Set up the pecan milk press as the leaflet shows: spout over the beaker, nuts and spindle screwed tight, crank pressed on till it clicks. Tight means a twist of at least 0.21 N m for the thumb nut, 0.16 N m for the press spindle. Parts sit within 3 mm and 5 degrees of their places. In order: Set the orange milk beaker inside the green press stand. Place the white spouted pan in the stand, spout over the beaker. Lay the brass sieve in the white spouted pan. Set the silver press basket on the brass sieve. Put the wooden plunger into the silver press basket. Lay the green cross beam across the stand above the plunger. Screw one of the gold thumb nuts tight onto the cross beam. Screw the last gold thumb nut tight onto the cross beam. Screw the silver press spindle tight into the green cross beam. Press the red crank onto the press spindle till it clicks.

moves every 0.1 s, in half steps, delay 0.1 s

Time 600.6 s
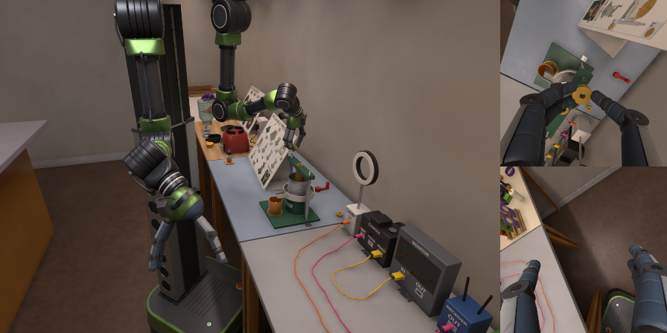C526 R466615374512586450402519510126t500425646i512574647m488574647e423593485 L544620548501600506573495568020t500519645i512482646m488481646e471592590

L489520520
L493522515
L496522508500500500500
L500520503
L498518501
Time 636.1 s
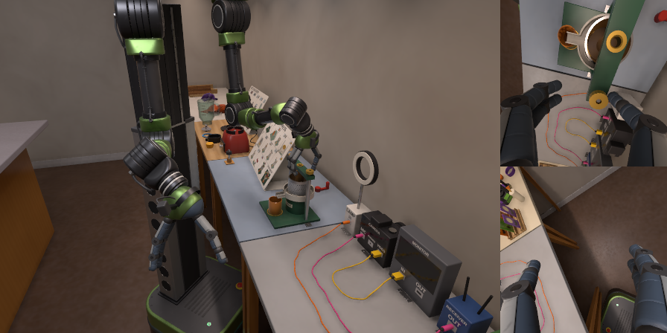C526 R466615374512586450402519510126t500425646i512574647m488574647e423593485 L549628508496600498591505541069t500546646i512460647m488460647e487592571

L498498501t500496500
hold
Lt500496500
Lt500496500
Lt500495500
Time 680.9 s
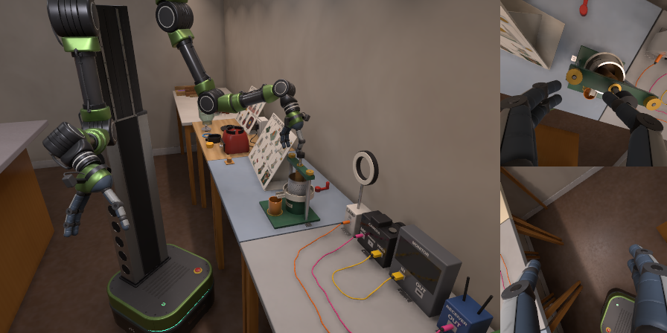C526 R406615403512586450402519509126t500425646i512574647m488574647e362593513 L543620545500600500552500414060t500537645i512460646m488460647e457583593

L523498460t500506500
L507498451t500507500
L491498448t500508500
L471500454t500507500
L454500469
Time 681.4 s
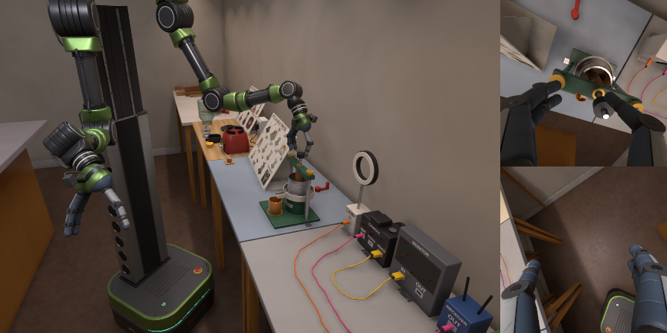C526 R406615403512586450402519509126t500425646i512574647m488574647e362593513 L548621538500600500553500415067t500544645i512460646m488460647e461580589

L447498490t500500501
L449498511t500498501
L460500530t500497501
L474502543t500495500
L491502550t500494500
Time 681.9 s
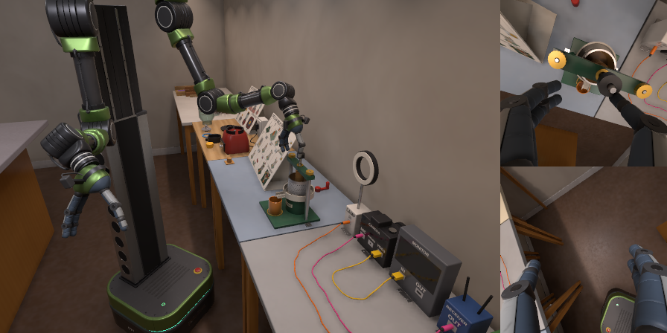C526 R405615402512586451402519509126t500425646i512574647m488574647e362593513 L538620536501600500551500414071t500548646i512460646m488460647e453584592

L509500552t500492500
L528500547t500493500
L544500535t500496500
L548500513
L546500493t500501500
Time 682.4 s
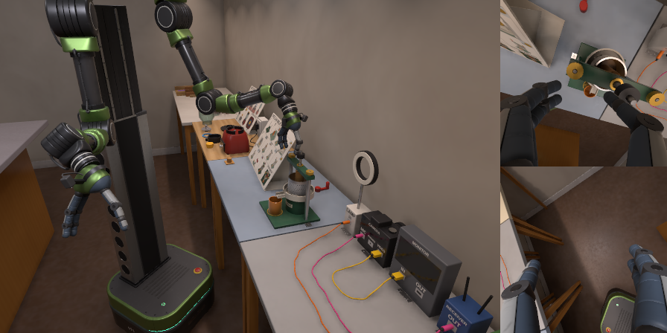C526 R405615402512586450402519509126t500425646i512574647m488574647e362593513 L541621545500600500551500414061t500538646i512460646m488460647e455584594

L536498475t500502499
L523498460t500504500
L506498452t500506500
L489498449t500508500
L470500457t500508500
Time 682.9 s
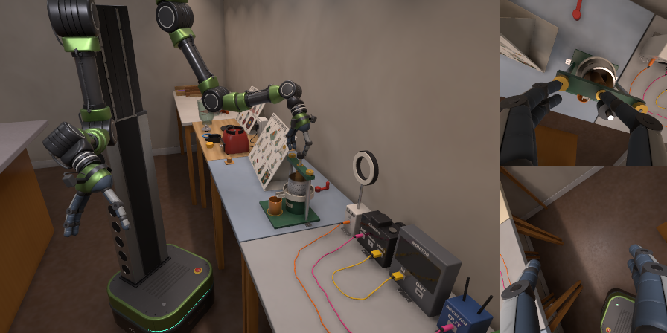C526 R406615403512586450402519509126t500425646i512574647m488574647e362593513 L548621539501600500553500415064t500541645i512460646m488460647e461580590

L454500469
L447500490
L448498509t500498500
L459500529t500496500
L472502544t500495500
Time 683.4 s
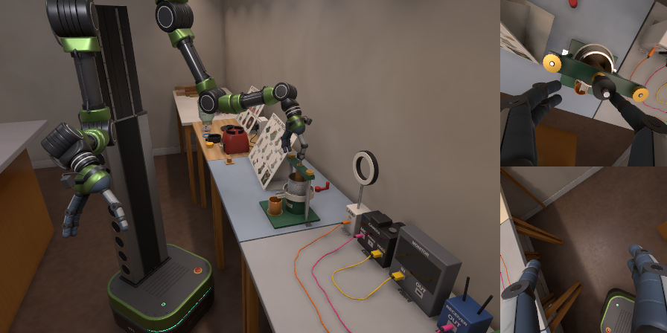C526 R405615402512586451402519509126t500425646i512574647m488574647e362593513 L540621535501600500552500414070t500547645i512460646m488460647e455583591

L489502551t500494500
L509500552t500493500
L528500547t500494500
L543500534
L548502513t500499501
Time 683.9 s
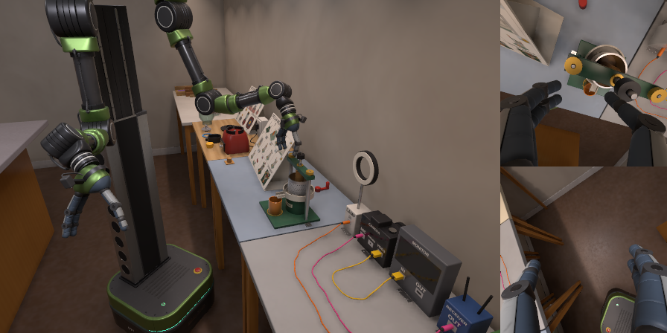C526 R405615402512586451402519509126t500425646i512574647m488574647e362593513 L539621544501600500551500414062t500539645i512460646m488460647e454584594

L546500493t500501501
L536498475t500502501
L523498460t500504500
L506498452t500506500
L489498449t500508500
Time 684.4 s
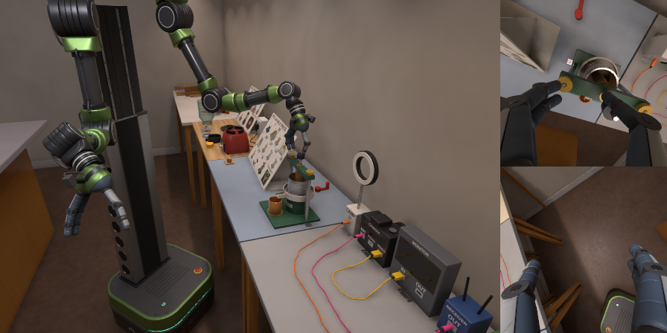C526 R406615403512586450402519509126t500425646i512574647m488574647e362593513 L548622541500600500552500415060t500537646i512460646m488460647e461580591

L478500457t500508500
hold
hold
Lt500499500
Lt500498500
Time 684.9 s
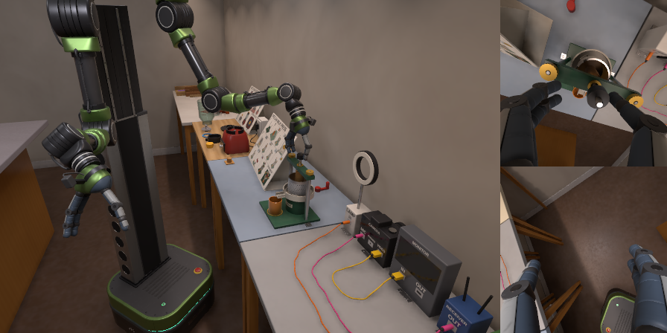C526 R405615402512586450402519509126t500425646i512574647m488574647e362593513 L545622535501600500552500415068t500545646i512460646m488460647e460580589

Lt500497500
L498500501t500496500
L483498500t500496500
L467498501t500496500
L456498511t500495500
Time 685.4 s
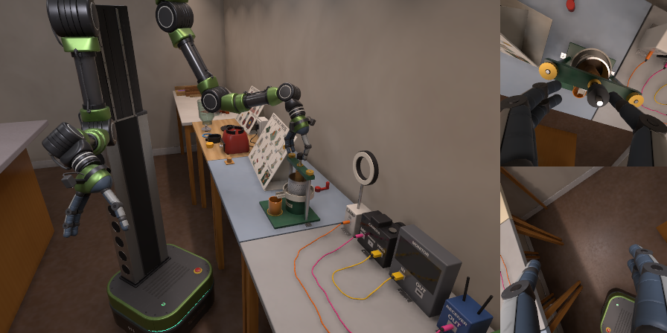C526 R406615402512586450402519509126t500425646i512574647m488574647e362593513 L545622534501600500552500414068t500545646i512460646m488460647e458581589

L453498523
L459498538t500492499
L469500553t500491499
L492500562t500491499
L514500559t500495500
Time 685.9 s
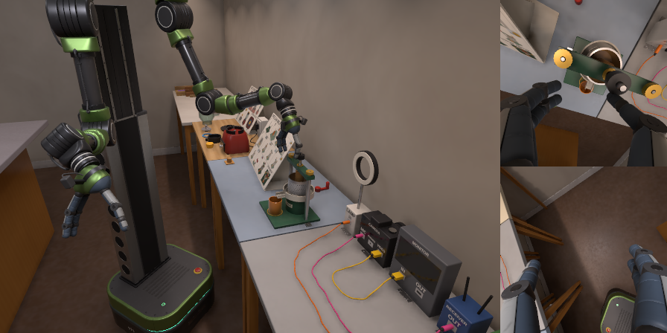C526 R405615402512586451402519509126t500425646i512574647m488574647e362593513 L536622540501600500551500414063t500540645i512460646m488460647e451585594

L537498543t500501500
L550498524t500504500
L555498498
L550498477
L533498460
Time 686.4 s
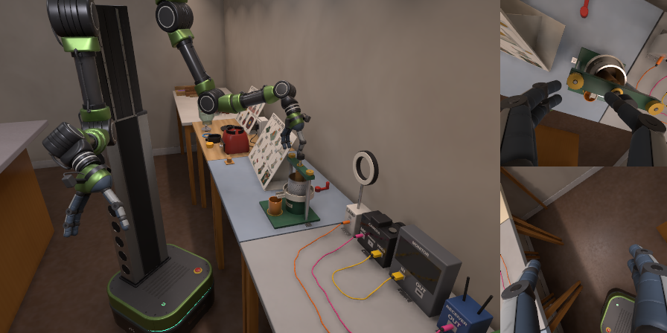C526 R406615402512586450402519509126t500425646i512574647m488574647e362593513 L546622545500600500552500414064t500541645i512460646m488460647e458582593

L512498450t500501501
L492498450
L476498455
L462500466
L450500481
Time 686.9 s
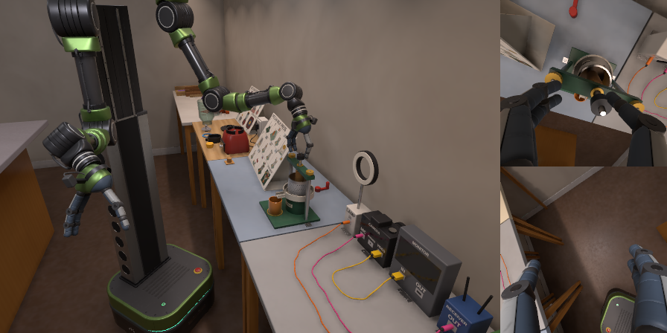C526 R406615403512586450402519509126t500425646i512574647m488574647e362593513 L546622536501600500552500415068t500545646i512460646m488460647e460580589

L447500500
L449500521t500495500
L457500540t500494499
L469500553t500492499
L491500560t500492499
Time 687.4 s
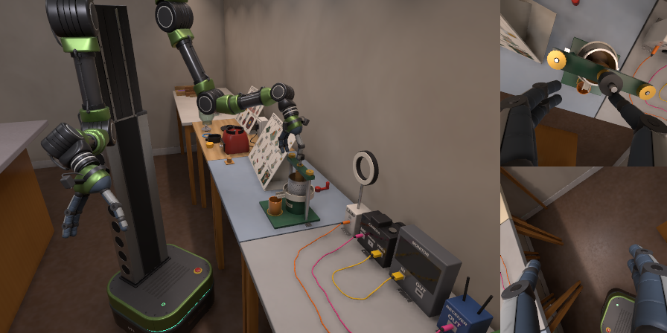C526 R405615402512586451402519509126t500425646i512574647m488574647e362593513 L537622537501600500551500414068t500545645i512460646m488460647e452585592

L514500559t500494500
L534500545t500499500
L548500527t500502500
L554498501
L551498479
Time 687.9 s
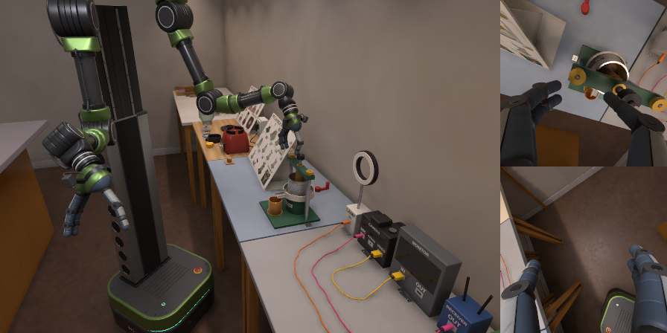C526 R406615402512586450402519509126t500425646i512574647m488574647e362593513 L544622546500600500552500414063t500540645i512460646m488460647e456583594

L533498460
L512498450
L492498450
L477498453t500503501
L460498460t500507501
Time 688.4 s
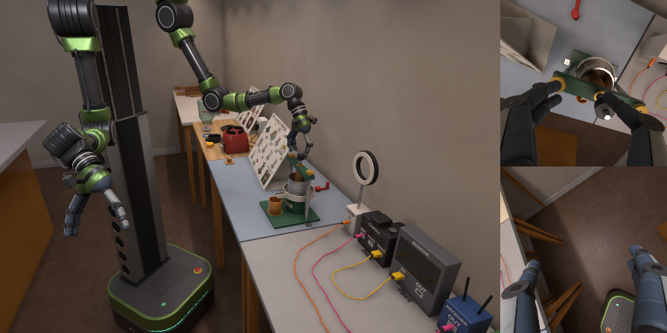C526 R406615403512586450402519509126t500425646i512574647m488574647e363593513 L548622540501600501553500415058t500535645i512460646m488460647e461580590

L444500468t500508501
L431502484t500507500
L436500506t500499500
L459498519t500496500
Lt500495500
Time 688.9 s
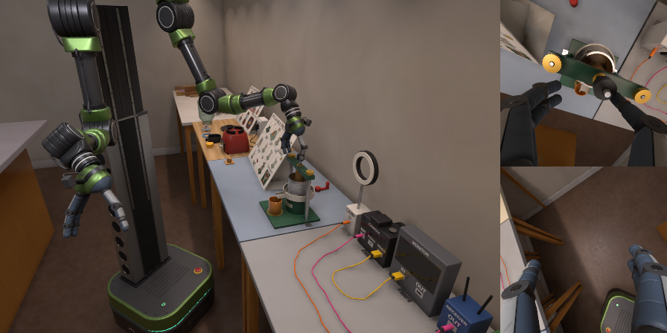C526 R404615402512586451402519510126t500425646i512574647m488574647e362593513 L538622535501600500552500415069t500546645i512460646m488460647e454584591

Lt500496500
Lt500497500
Lt500497500
hold
L495500503t500495500i500505500m500505500
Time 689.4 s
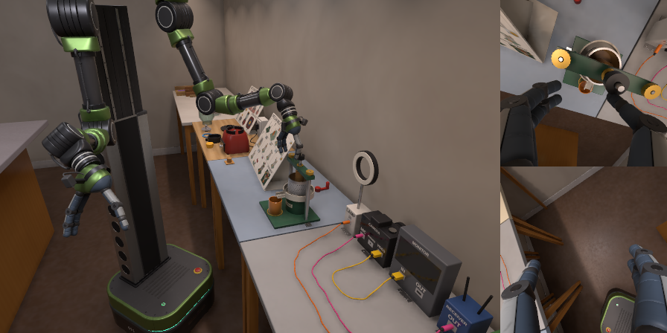C526 R405615402512586450402519509126t500425646i512574647m488574647e362593513 L538622536500600500551500414065t500542645i512460646m488460647e454584591

L486500500t500495500
L494500485500490500500t500495500i500505500m500505500
L520498459500478500500t500495500i500505500m500505500
L547498453500466500500t500495500i500505500m500505500
L569498467500458500500t500495500i500505500m500505500
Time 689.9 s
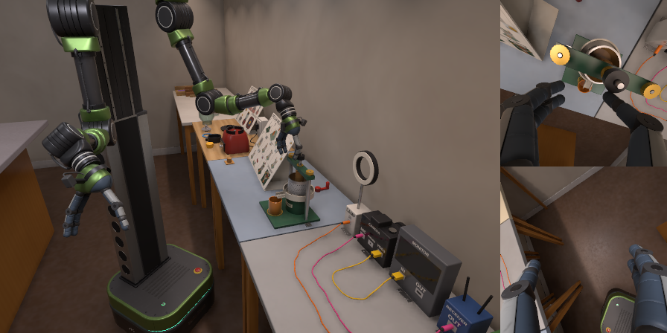C526 R405615403512586450402519509126t500425646i512574647m488574647e362593513 L540622532500600500559500419051t500535645i512467646m488467647e456582588

L562500488500462500500t500495500i500505500m500505500
L542500500t500501500i500505500m500505500
Li500504500m500505500
Li500504500m500505500
Li500504500m500505500
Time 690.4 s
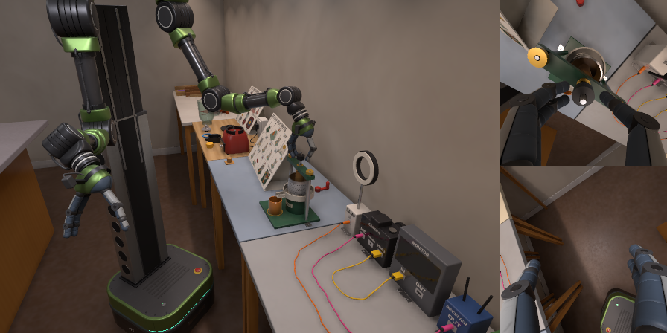C526 R405615402512586450402519509126t500425646i512574647m488574647e362593513 L548623530500600500572500430044t500534645i512473646m488474647e461579585

Li500504500m500505500
Li500504500m500505500
Li500504500m500505500
Li500504500m500505500
Li500504500m500501500
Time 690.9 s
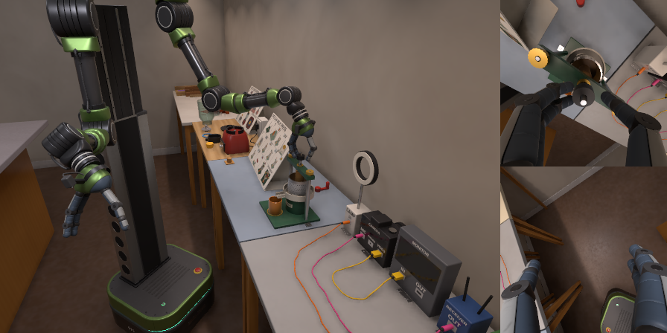C526 R405615402512586450402519509126t500425646i512574647m488574647e362593513 L548623530500600500572500430038t500534645i512479646m488480647e461579585

Li500504500
Li500504500
L498498501500516500500t500495499i500503499m500505498
L498498501500548500500t500481495i500512495m500515495
L499498503500576500500t500468488i500523490m500525489
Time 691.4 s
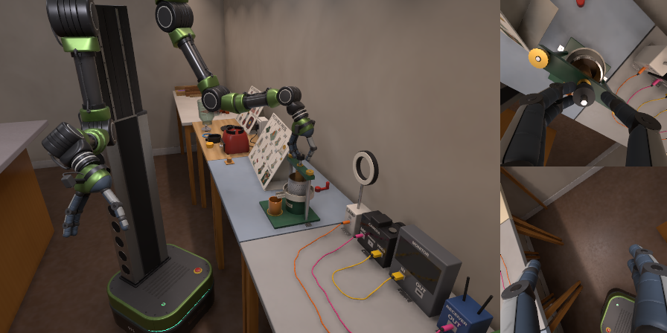C526 R405615402512586450402519509126t500425646i512574647m488574647e362593513 L548623530500600501569501427033t500532645i512481646m488482646e462579586

L503496501499594498500t500464482i500529485m500530485
L503496501497602499500t500468484
L504494499497604499500t500467483i500531485m500529485
L506494501497588499500i500532484
L509494499496558498500i500534484m500526487
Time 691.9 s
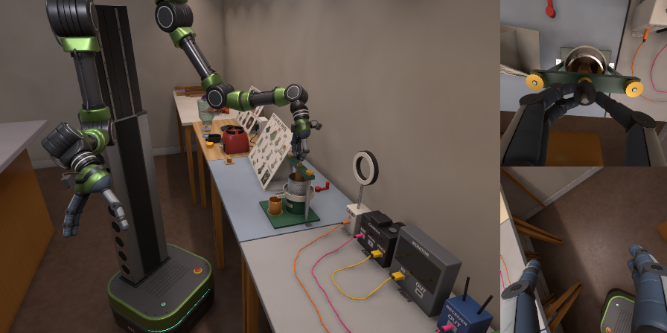C526 R405615402512586450402519509126t500425646i512574647m488574647e362593513 L547623530499600502512502401019t500522642i512482646m488490644e469574585

Lt500468484i500536482
hold
L513494498t500468484i500538481m500522488
Lt500467483i500535483m500524485
Lt500474489i500527489m500519490
